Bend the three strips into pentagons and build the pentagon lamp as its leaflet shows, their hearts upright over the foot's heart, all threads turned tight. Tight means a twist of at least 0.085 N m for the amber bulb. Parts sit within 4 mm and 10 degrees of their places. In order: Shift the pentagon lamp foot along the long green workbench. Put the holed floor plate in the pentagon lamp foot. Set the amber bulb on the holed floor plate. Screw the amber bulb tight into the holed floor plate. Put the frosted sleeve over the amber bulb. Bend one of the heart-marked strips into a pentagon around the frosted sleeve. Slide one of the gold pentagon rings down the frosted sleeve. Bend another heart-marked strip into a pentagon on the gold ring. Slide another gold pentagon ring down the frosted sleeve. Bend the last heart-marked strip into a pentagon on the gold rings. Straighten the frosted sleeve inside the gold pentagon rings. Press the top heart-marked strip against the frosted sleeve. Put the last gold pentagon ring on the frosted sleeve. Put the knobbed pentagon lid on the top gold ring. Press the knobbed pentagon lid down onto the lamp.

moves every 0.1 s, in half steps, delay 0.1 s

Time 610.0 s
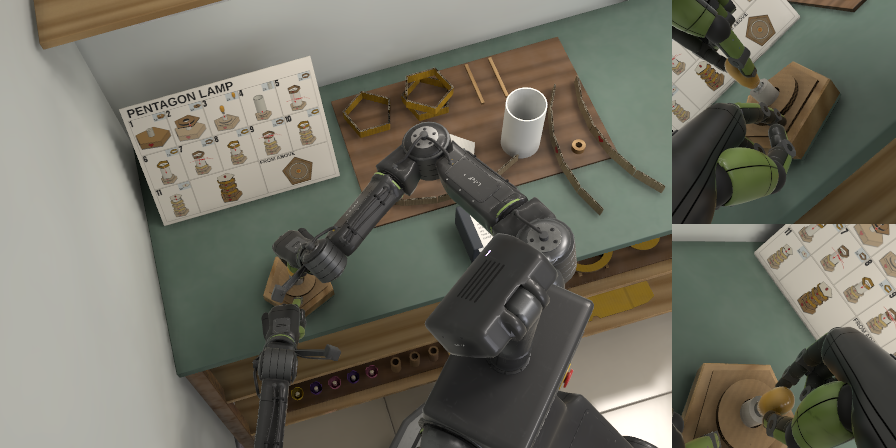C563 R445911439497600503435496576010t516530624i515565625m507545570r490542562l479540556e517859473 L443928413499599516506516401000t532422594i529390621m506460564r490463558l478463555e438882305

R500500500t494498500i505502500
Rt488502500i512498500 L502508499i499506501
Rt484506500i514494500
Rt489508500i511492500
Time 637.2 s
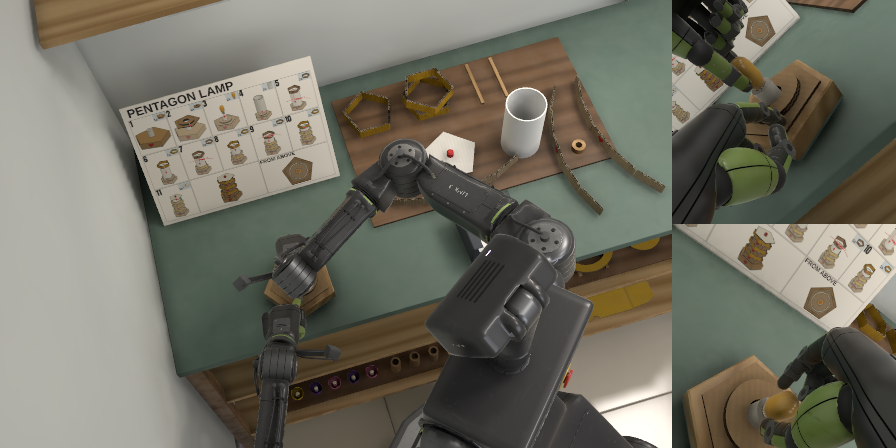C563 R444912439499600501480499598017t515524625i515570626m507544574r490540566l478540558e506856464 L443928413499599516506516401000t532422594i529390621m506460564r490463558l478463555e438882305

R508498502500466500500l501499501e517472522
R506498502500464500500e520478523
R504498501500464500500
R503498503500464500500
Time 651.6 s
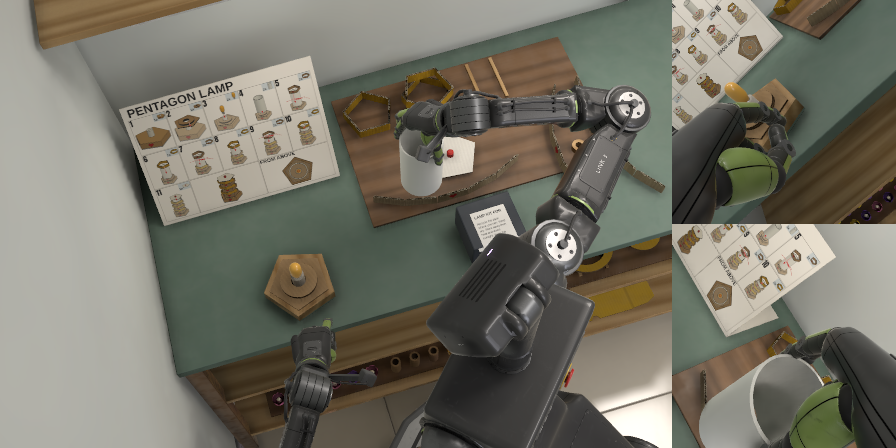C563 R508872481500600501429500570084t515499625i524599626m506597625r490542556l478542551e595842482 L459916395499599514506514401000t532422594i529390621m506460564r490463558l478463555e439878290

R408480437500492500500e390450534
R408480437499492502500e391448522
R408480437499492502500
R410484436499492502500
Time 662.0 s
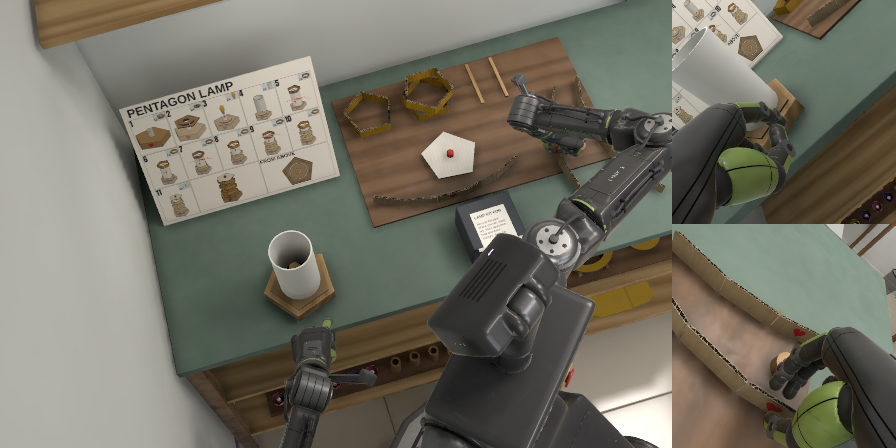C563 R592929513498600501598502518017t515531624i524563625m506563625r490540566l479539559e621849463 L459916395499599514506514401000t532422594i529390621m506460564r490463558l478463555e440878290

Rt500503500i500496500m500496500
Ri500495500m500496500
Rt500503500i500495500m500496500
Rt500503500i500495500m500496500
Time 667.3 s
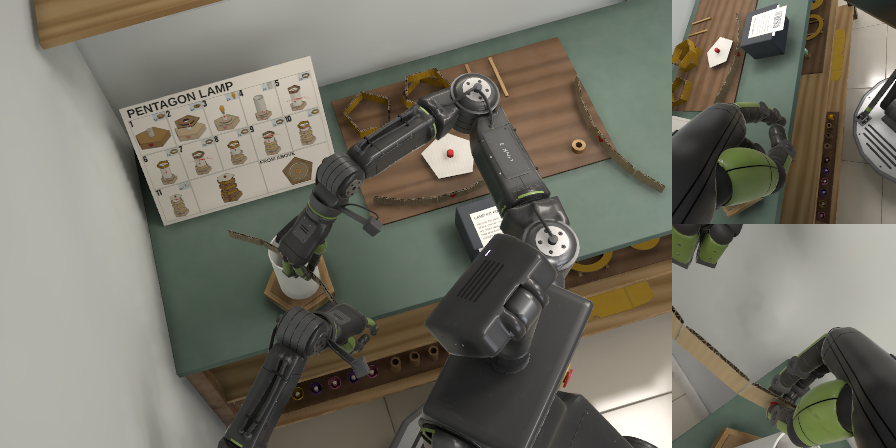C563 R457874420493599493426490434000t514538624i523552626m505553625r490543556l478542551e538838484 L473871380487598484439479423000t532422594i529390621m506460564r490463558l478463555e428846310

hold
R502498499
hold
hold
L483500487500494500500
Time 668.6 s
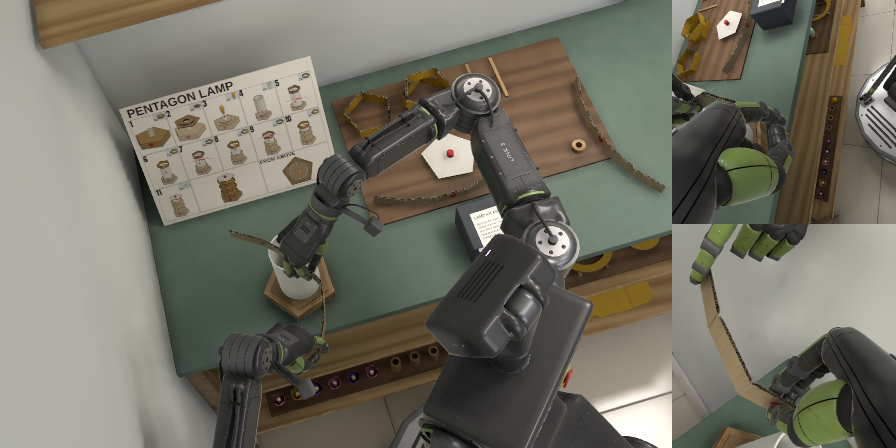C563 R457874420493599493426490434000t515538624i523552626m505553625r490543556l478542551e538838484 L447872373489598483443480421000t532422594i529390621m506460564r490463558l478463555e431849295

L424498523501500502500
L429498535
L433496543
L441496551
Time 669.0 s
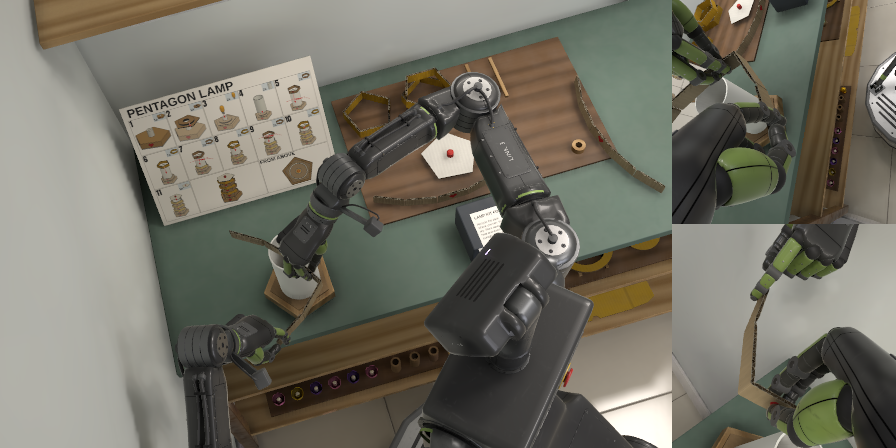C563 R457874420493599493426490434000t514538624i523552626m505553625r490543556l478542551e538838485 L430872380489598483443480421000t532422594i529390621m506460564r490463558l478463555e429849302

L448496557
L458496563
L469498564502498501500
L485498564504498499500
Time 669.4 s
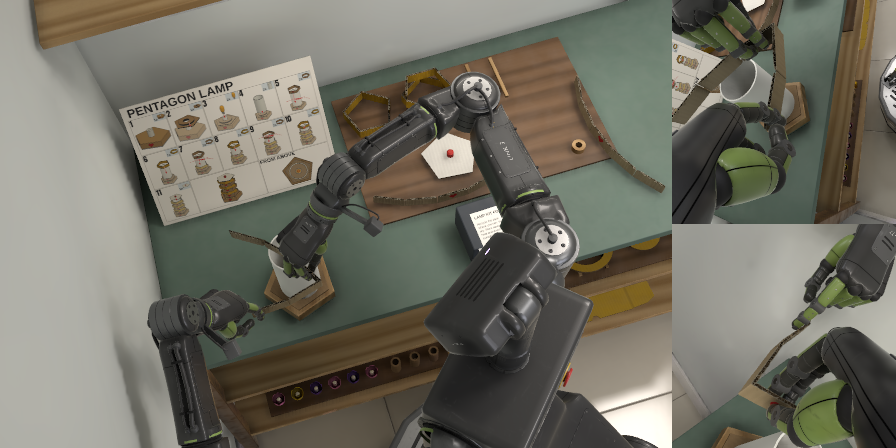C563 R457874420493599493426490434000t515538624i523552626m505553625r490543556l478542551e538838485 L420872393489598483443480420000t532422594i529390621m506460564r490463558l478463555e428847317

L502498563507500498500
L521500556509498497500e503500538
L534502546510496495500e503502520
L544500534507500496500e503508518
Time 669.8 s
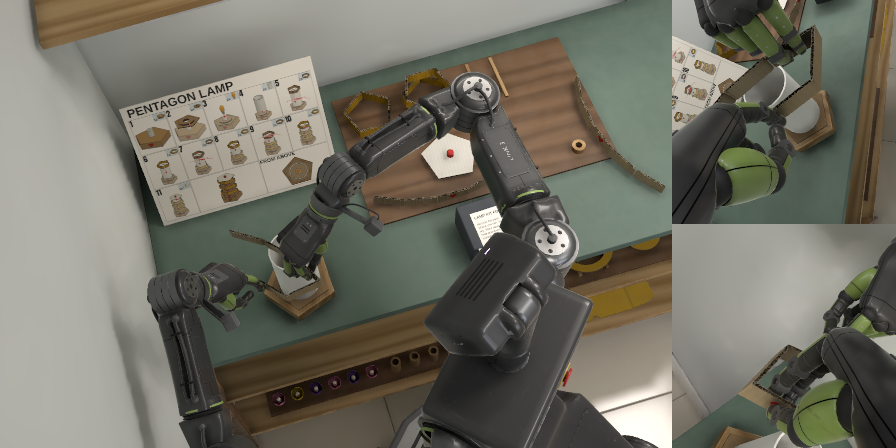C563 R457874420493599493426490434000t515538624i523552626m505553625r490543556l478542551e538838485 L424872406493599488444486419000t532422594i529390621m506460564r490463558l478463555e429847325

L545500526507504498500e503512511
L529502515
hold
Ri498490496m500494497
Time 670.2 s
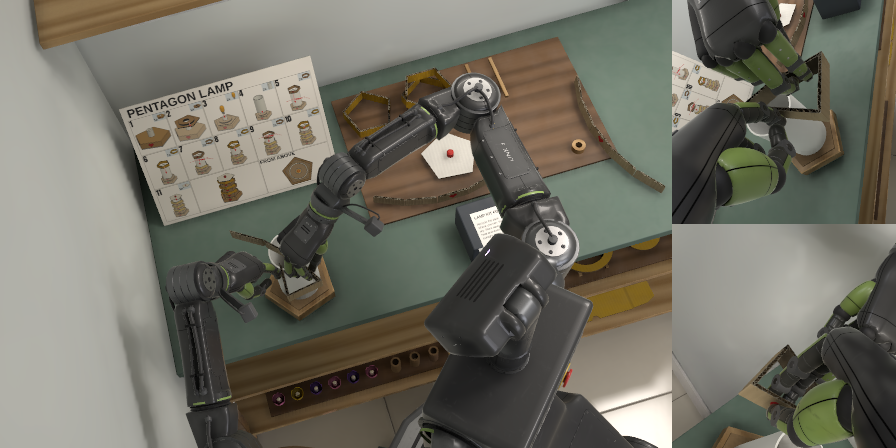C563 R457874420493599493426490434000t514538624i523552626m505553625r490543556l478542551e538839484 L430873410493599491442489419000t532422594i529390621m506460564r490463558l478463555e429848327

L501498496
hold
L505498497501500498500
L509498498
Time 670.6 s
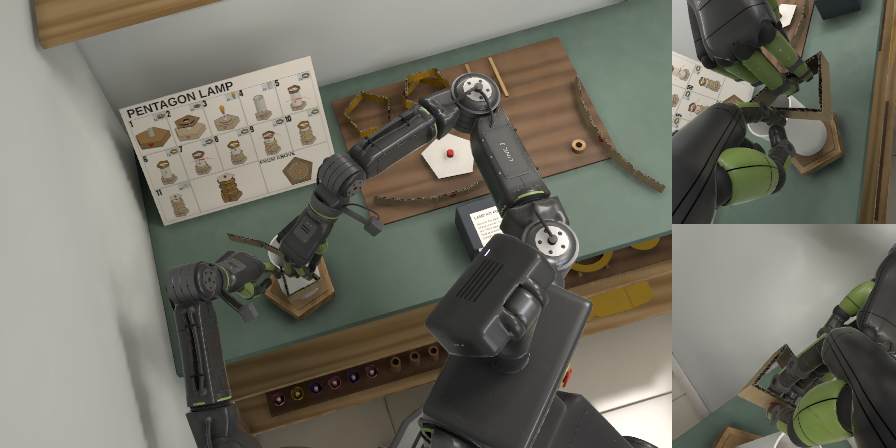C563 R457874420493599493426490434000t514538624i524551626m506553625r490543556l478542551e538839484 L430873410494599492442490419000t532422594i529390621m506460564r490463558l478463555e429849327

L511500499
L511500499
L511500499
L511498499
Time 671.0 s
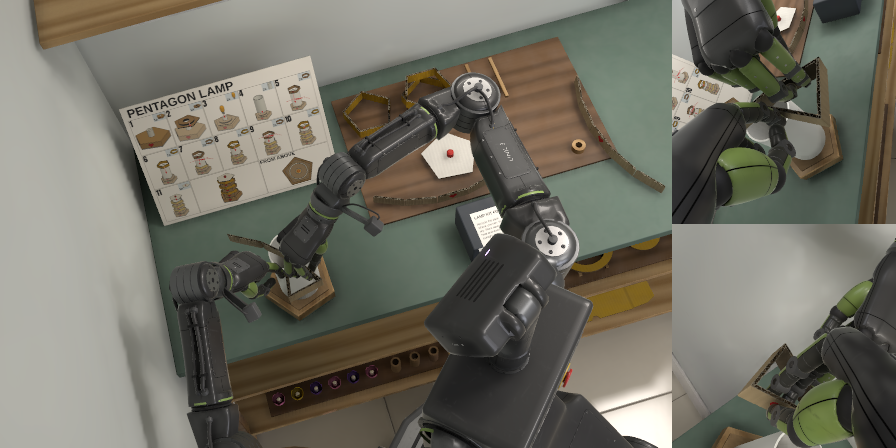C563 R457874420493599493426490434000t515538624i524551625m506553625r490543556l478542551e538839484 L432873410494599492442490419000t532422594i528391621m506460564r490463558l478463555e429849327

L501498498
L496498499
hold
hold
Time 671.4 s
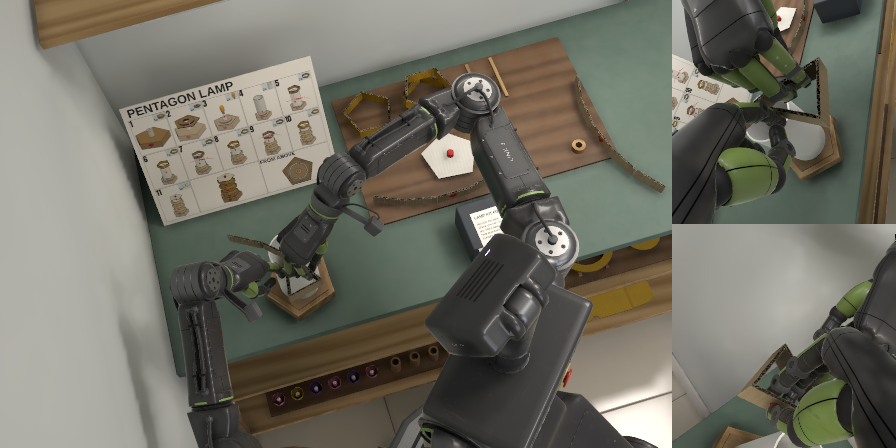C563 R457874420493599493426490434000t514538624i524551625m506553625r490543556l478542551e538839484 L432873410494599492442490419000t532422594i528391621m506460564r490463558l478463555e429849327

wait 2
B500500497
L502500499 B500499486
B499497468
B498496452
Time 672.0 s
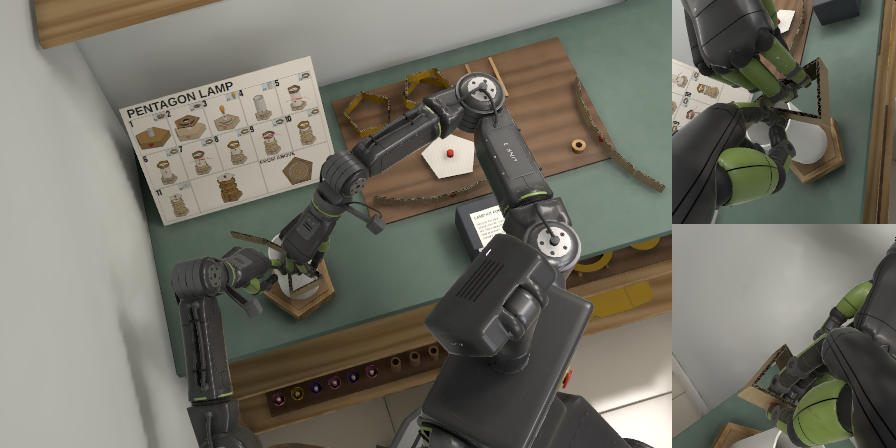C563 R460874424493600493423490437000t514538624i524551625m506553625r490543556l478542551e544839485 L434873415494600492438490422000t532422594i528391621m506460564r490463558l478463555e428849333

B498495443
B498495441
B498495444
Li501499500 B498497456
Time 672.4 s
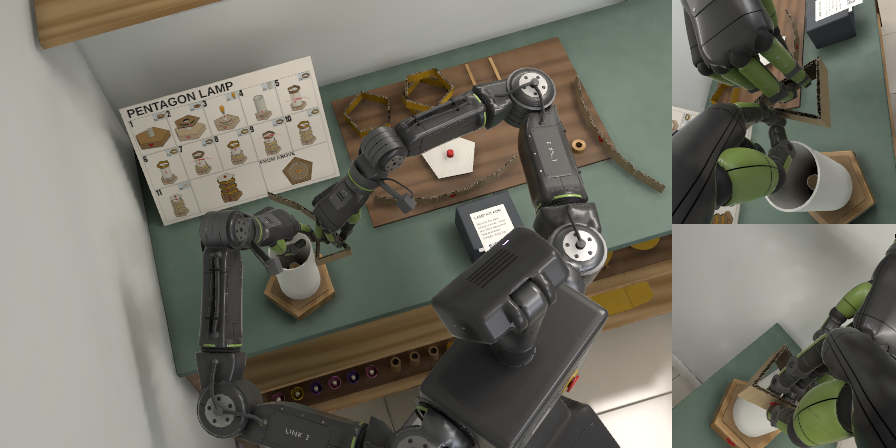C563 R475874439491599494413490452000t514538624i524551625m506553625r490543556l478542551e568839484 L449873435493599493426490434000t532422594i528391621m506460564r490463558l478463555e428849354

B499498471
L497498495
hold
hold
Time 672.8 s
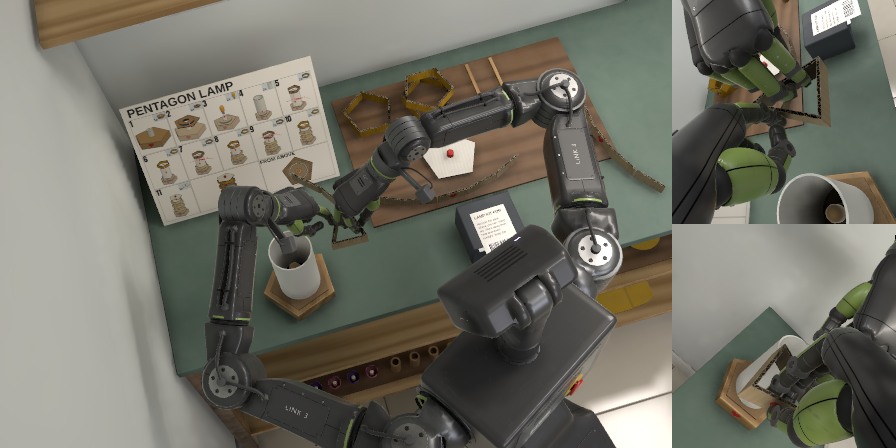C563 R480874443491599495411490456000t514538624i524551625m506553625r490543556l478542551e575839483 L453873440492599493423490438000t532422594i529390622m506460564r490463558l478463555e428849361

hold
hold
hold
hold
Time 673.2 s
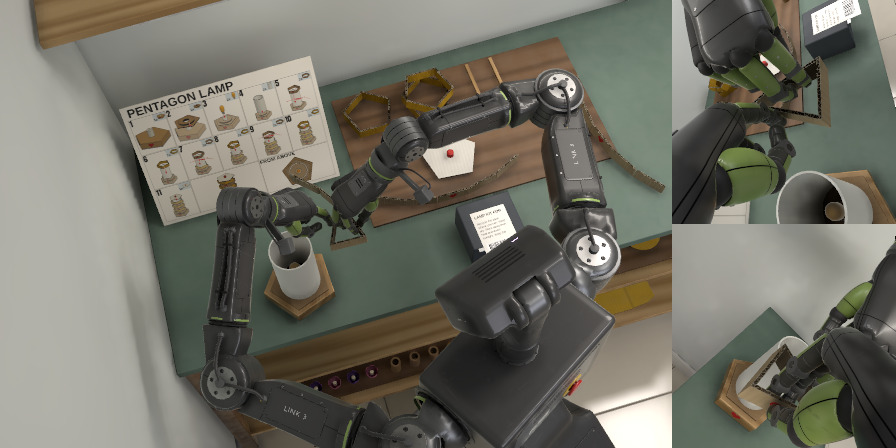C563 R480874443491599495411490456000t514538624i524551625m506553625r490543556l478542551e575839483 L453873440492599493423490438000t532422594i529390622m506460564r490463558l478463555e428849361

hold
Li501499499
hold
L501498498
hold
Rt503516494i497490496m500494497 Li500499500
hold
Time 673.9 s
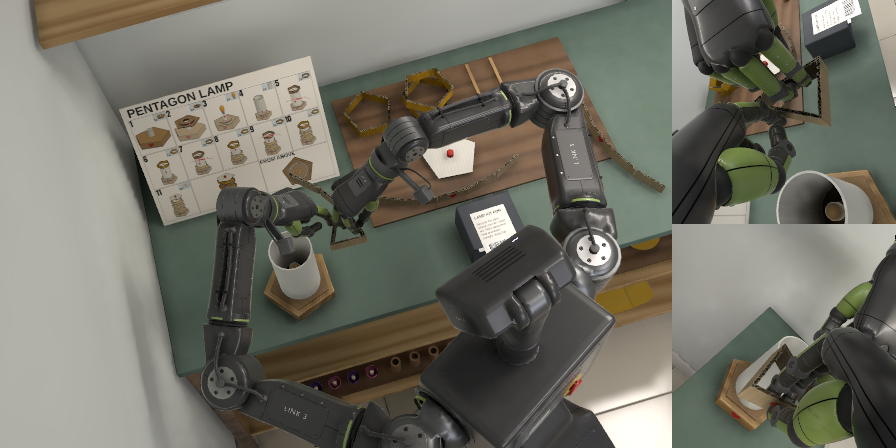C563 R480874443491599495411490456000t515538624i524551626m506553625r490543556l478542551e575839483 L453873440492599493423490438000t532422594i529390621m506460564r490463558l478463555e428849361

Li500499500
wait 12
Li499500500
hold
hold
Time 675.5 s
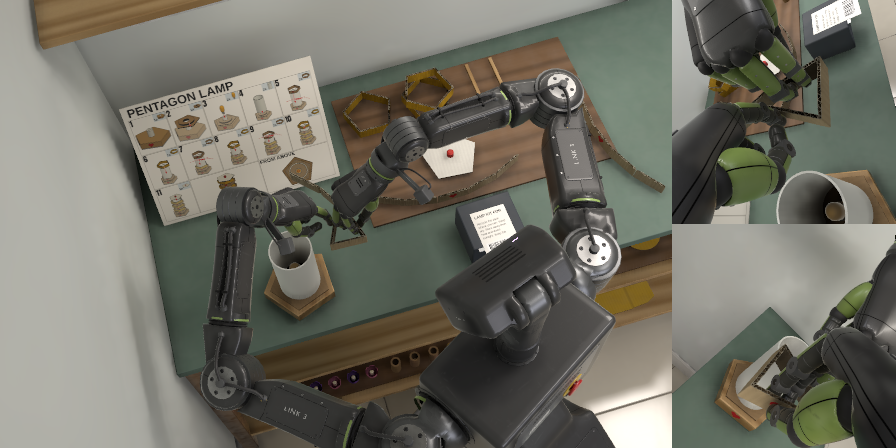C563 R480874443491599495411490456000t515538624i524551626m506553625r490543556l478542551e575839483 L453873440492599493423490438000t532422594i528390621m506460564r490463558l478463555e428849361

hold
Li501500500
hold
hold
hold
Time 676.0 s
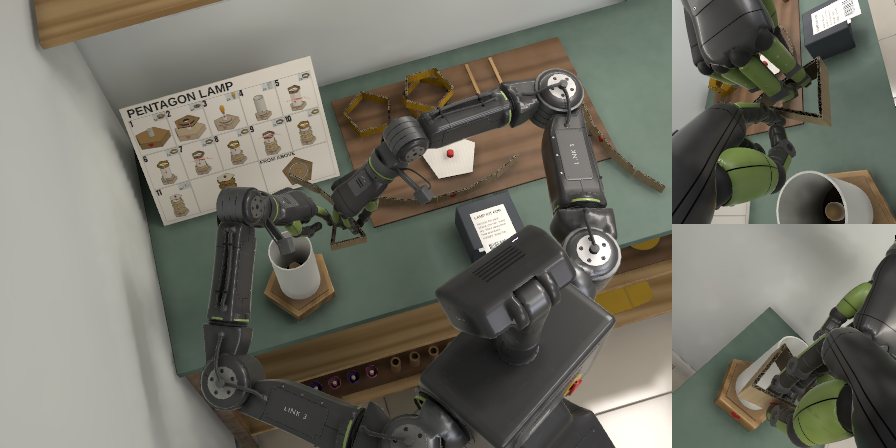C563 R480874443491599495411490456000t515538624i524551626m506553625r490543556l478542551e575839483 L453873440492599493423490438000t532422594i529390621m506460564r490463558l478463555e428849361

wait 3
L485484487499500502500
L468470480497500503500
L463462477497500503500
L465464477499500504500
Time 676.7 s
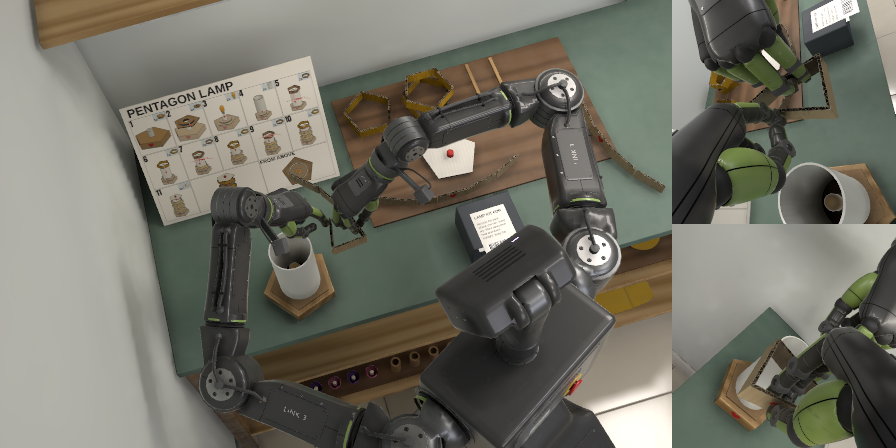C563 R480874443491599495411490456000t515538624i524551626m506553625r490543556l478542551e575839483 L448869438491599492423488438000t532422594i529390621m506460564r490463558l478463555e428846359

L463464477498500506500
L466466480496500505500
L481478488
L493492494
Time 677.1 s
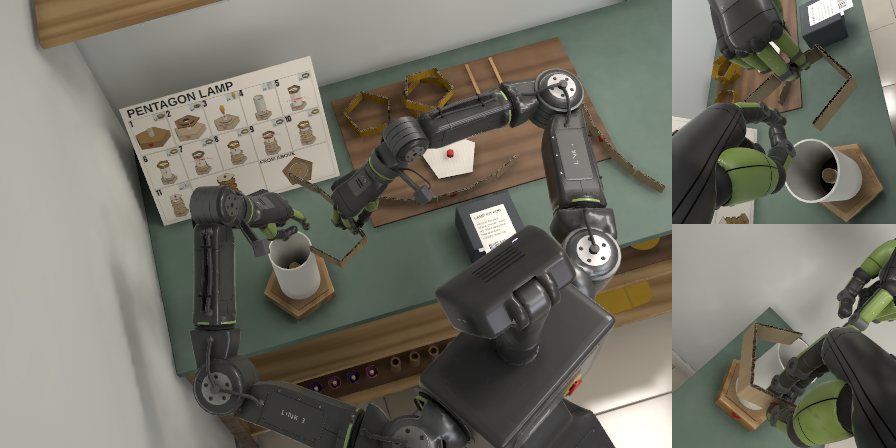C563 R480874443491599495411490456000t515538624i524551626m506553625r490543556l478542551e575839483 L441862433488599490423485438000t532422594i529390621m506460564r490463558l478463555e427842358

hold
hold
L502498499
hold
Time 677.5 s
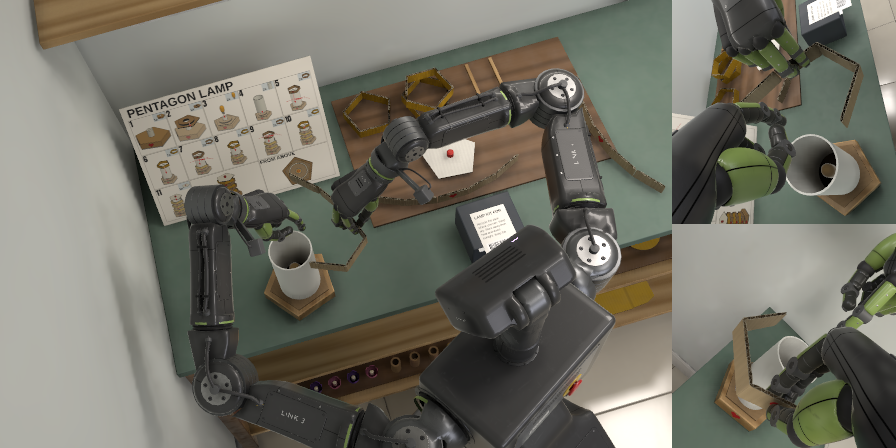C563 R480874443491599495411490456000t515538624i524551626m506553625r490543556l478542551e575839483 L440862433488599490423484438000t532422594i529390621m506460564r490463558l478463555e427842357

hold
hold
hold
L488496507497488503500
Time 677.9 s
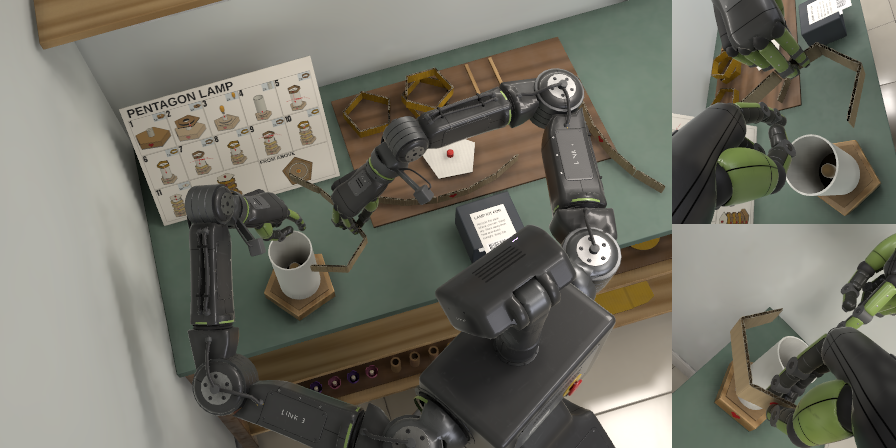C563 R480874443491599495411490456000t515538624i524551626m506553625r490543556l478542551e575839483 L440862433488599490423484438000t532422594i529390621m506460564r490463558l478463555e427842358

L474494517496474505500
L479494529496468505500
L491494539497470503500
L508496550497472503500
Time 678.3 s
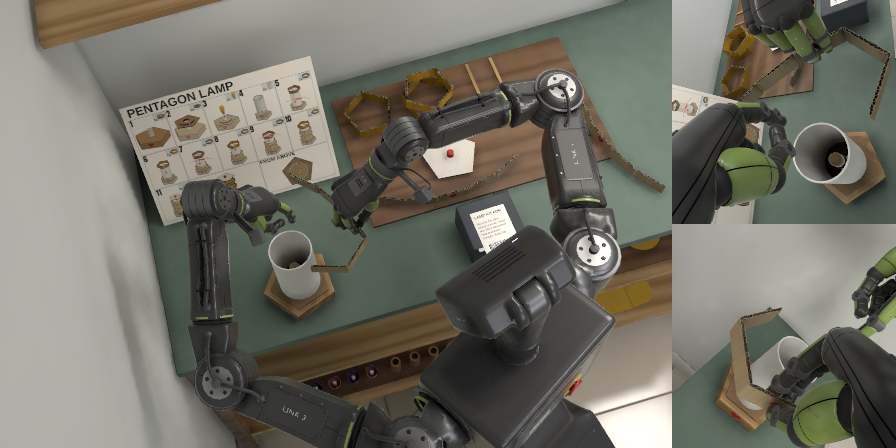C563 R480874443491599495411490456000t515538624i524551626m506553625r490543556l478542551e575839483 L436861438487598485437480425000t532422594i529390621m506460564r490463558l478463555e429839362

L520496558499474502500
L531496565499474502500e532480547
L532496568500474500500
L534496568502474501500
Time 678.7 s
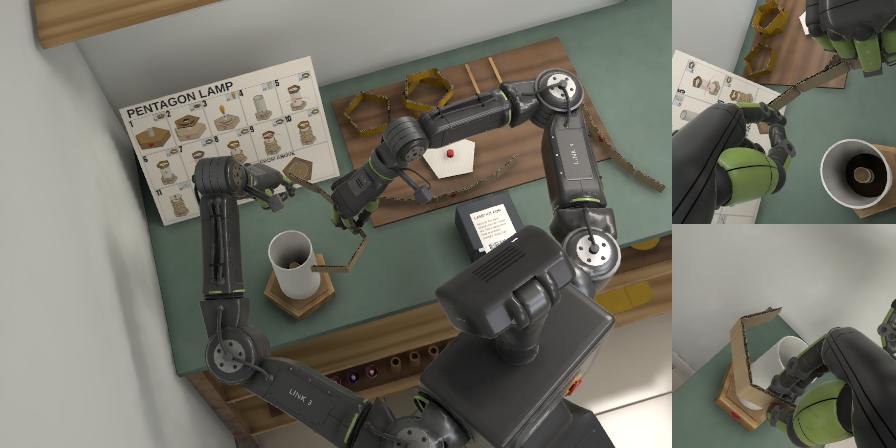C563 R480874443491599495411490456000t515538624i524551626m506553625r490543556l478542551e575839483 L442861453491598481455478413000t532422594i529390621m506460564r490463558l478463555e436835373

L531502563502476501500
L523514542502484501500
L513528520502492501500
L503540503
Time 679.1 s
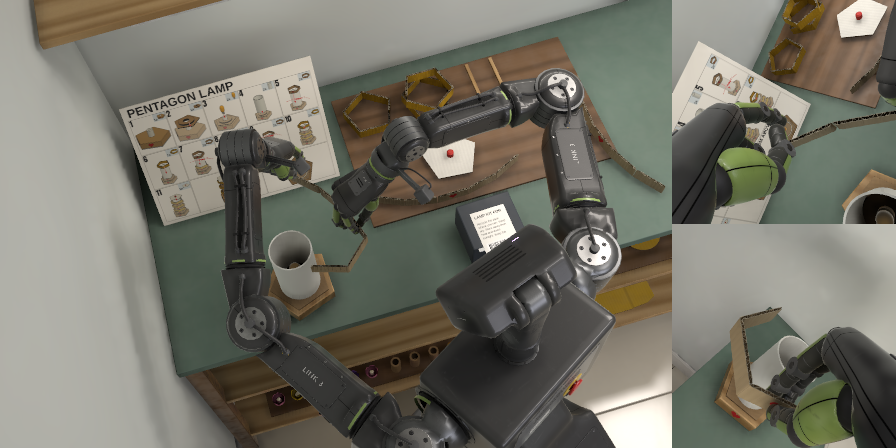C563 R480874443491599495411490456000t515538624i524551626m506553625r490543556l478542551e575839483 L447863464493598480466479408000t532422594i529390621m506460564r490463558l478463555e442835380

L501540496500498500500
L499526496
hold
hold
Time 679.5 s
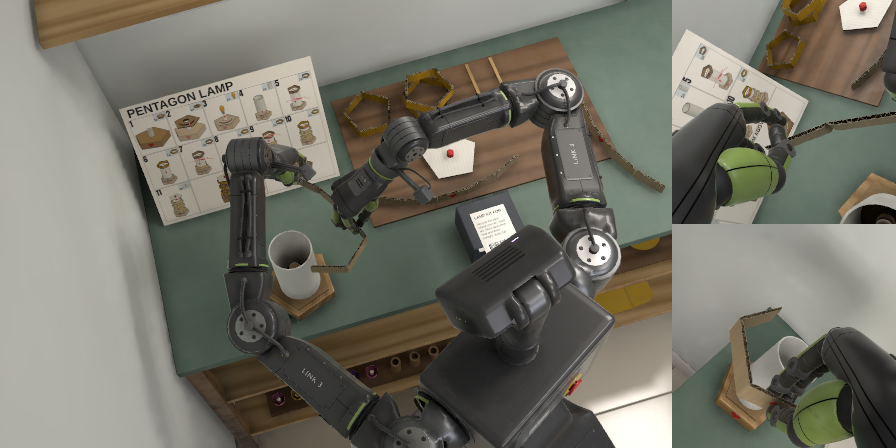C563 R480874443491599495411490456000t515538624i524551626m506553625r490543556l478542551e575839483 L447870464493598480468479408000t532422594i529390621m506460564r490463558l478463555e441839380

hold
hold
hold
L499496496
L499496496
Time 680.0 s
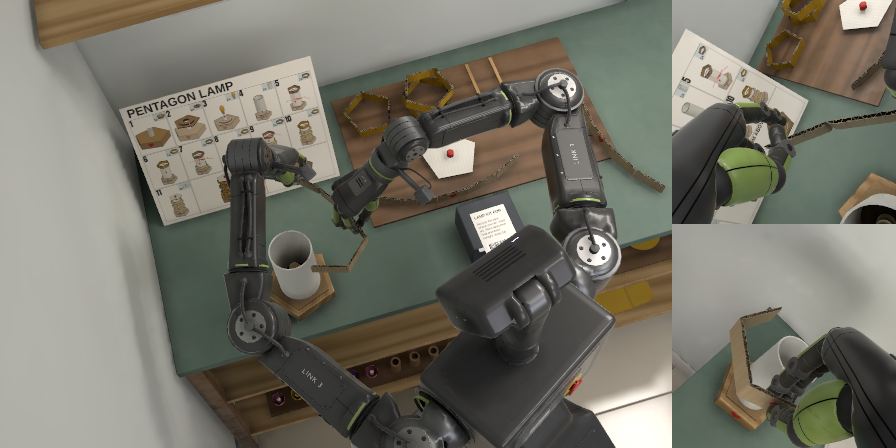C563 R480874443491599495411490456000t515538624i524551626m506553625r490543556l478542551e575839483 L447870464493598480468479408000t532422594i529390621m506460564r490463558l478463555e441839380

hold
L499498496
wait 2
L487498486502502501500
L472500473502504501500
Rt504517494i497489495 L462500460502506501500
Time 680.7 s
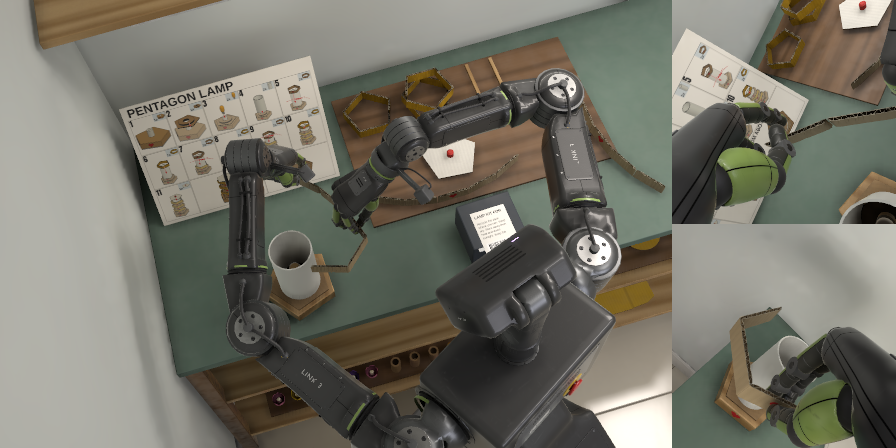C563 R480874443491599495411490456000t515538624i524551626m506553625r490543556l478542551e575839483 L444870461493598481466479408000t532422594i529390621m506460564r490463558l478463555e438840377

L457500448500510500500e470502460
L459500440500516500500
L466500438500520500500
L473500436500522500500
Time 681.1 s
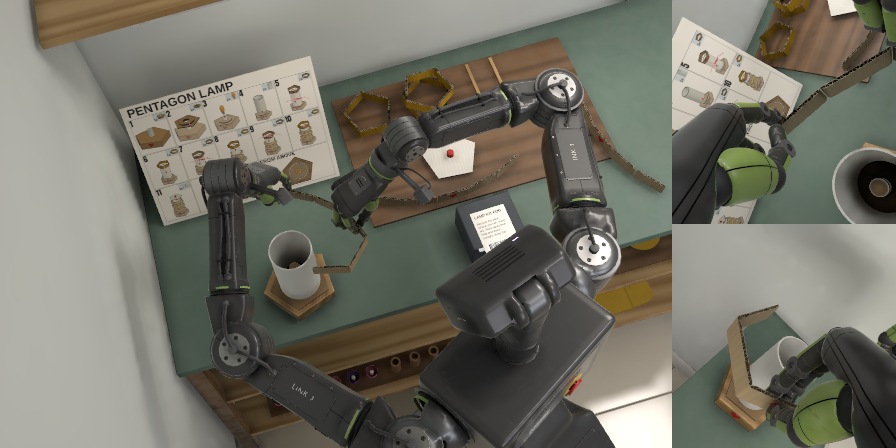C563 R480874443491599495411490456000t515538624i524550625m506553625r490543556l478542551e575838483 L436871451491598482458480411000t532422594i529390621m506460564r490463558l478463555e431841367

L481500438500524500500
L489500438500526500500
L495500438498528499500
L505498441498530499500
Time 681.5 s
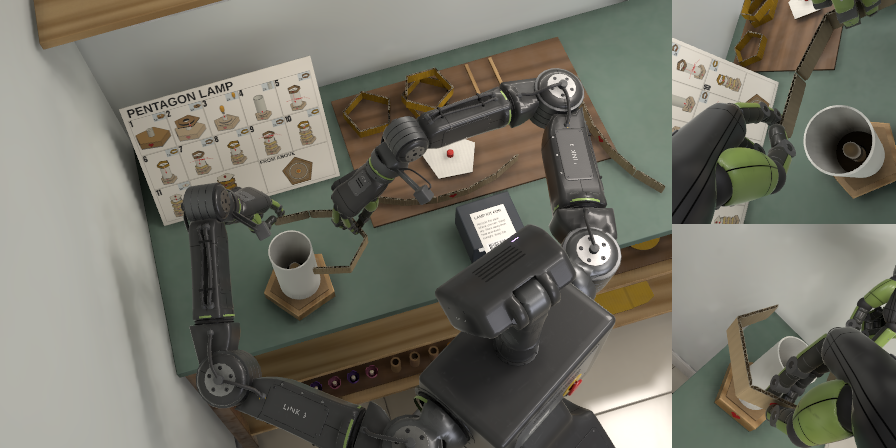C563 R480874443491599495411490456000t515538624i524550625m506553625r490543556l478542551e575838483 L431871438487598484442480421000t532422594i529390621m506460564r490463558l478463555e427844357

L514498446500530500500
L525500445500524500500
L533500445498514499500e488506457
L543498446499506498500
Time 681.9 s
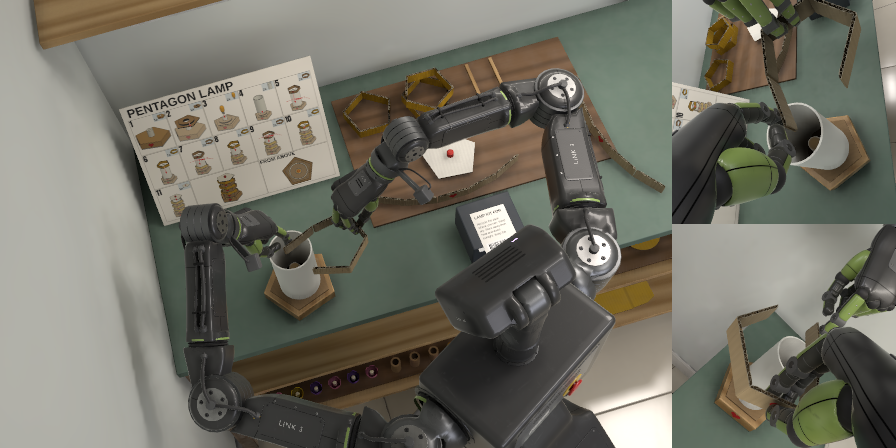C563 R480874443491599495411490456000t515538624i524550625m506553625r490543556l478542551e575839483 L435871426484598487428479434000t532422594i529390621m506460564r490463558l478463555e424846348

L550498450
L554500460501500496500
L554502472504500495500
L554500487504500495500
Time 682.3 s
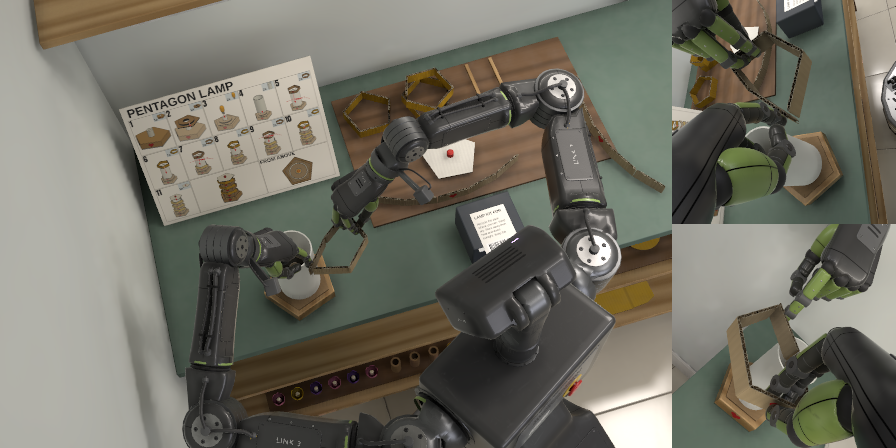C563 R480874442491599495411490456000t515538624i524550625m506553625r490543556l478542551e575839483 L445872417485598488427481435000t532422594i529390621m506460564r490463558l478463555e422849340

L551500498504500495500
L547502510504500493500
L542502519504500493500
L538500526506500493500
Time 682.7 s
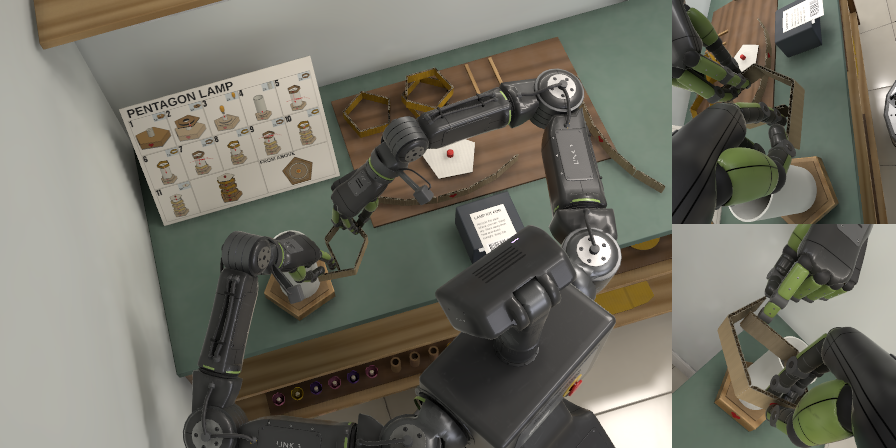C563 R480874443491599495411490456000t515538624i524550625m506553625r490543556l478542551e575839483 L456872417490599491426486434000t532422594i529390621m506460564r490463558l478463555e422850342

L529500527
L518500518
L507498506
hold
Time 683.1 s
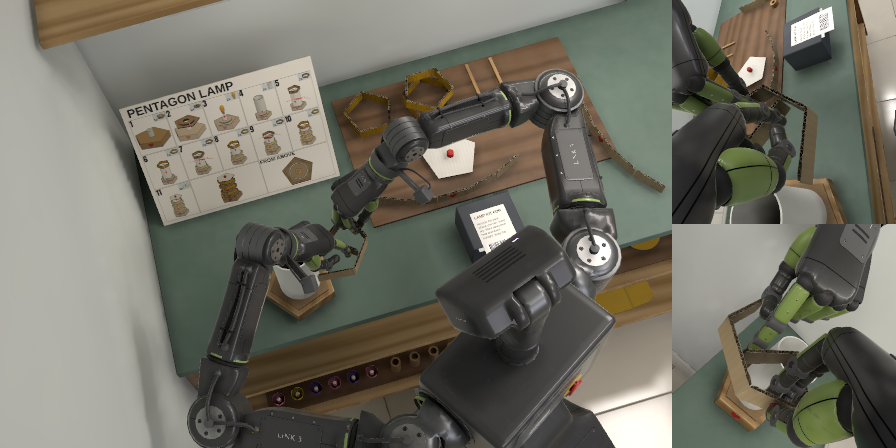C563 R480874443491599495411490456000t515538624i524550625m506553625r490543556l478542551e575839483 L461873423492599493426489434000t532422594i529390621m506460564r490463558l478463555e423851346

hold
hold
L502498501
L505498506501498498500
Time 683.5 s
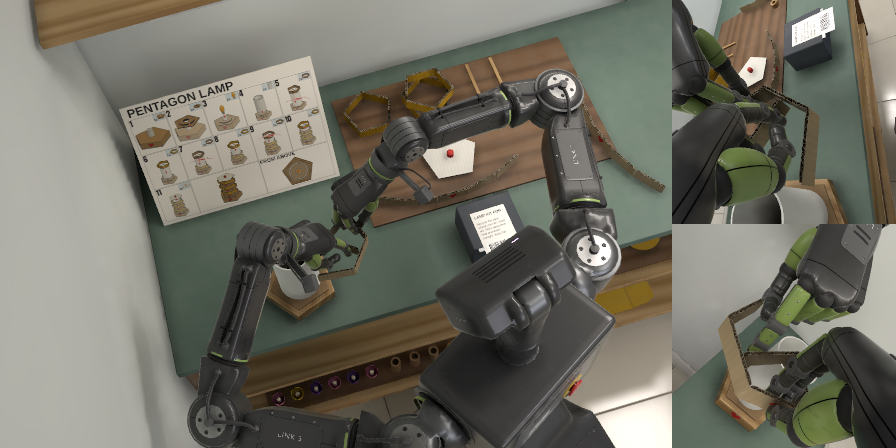C563 R480874442491599495411490456000t515538624i524550625m506553625r490543556l478542551e575839483 L461873423492599494426490434000t532422594i529390621m506460564r490463558l478463555e423851346

L506498508e501496504
L504498507
L505496506
L505498506
